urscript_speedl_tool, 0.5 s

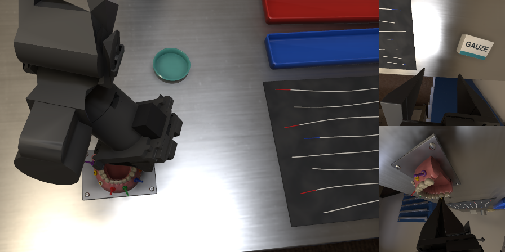R -5 523 143, 60 76 -23, 22 12 97, 1. L 581 449 174, 2 100 2, 100 -2 0, 75. Camera 564, 10 93 36, 99 -11 0

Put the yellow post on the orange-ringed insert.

speedl(in_tool([0.005, 0.002, 0.001, -0.01, -0.02, 0.01]), a=5) # right
rq_move(213) # right
speedl(in_tool([0.000, 0.000, 0.000, 0.00, 0.00, 0.00]), a=5) # left
rq_move(0) # left
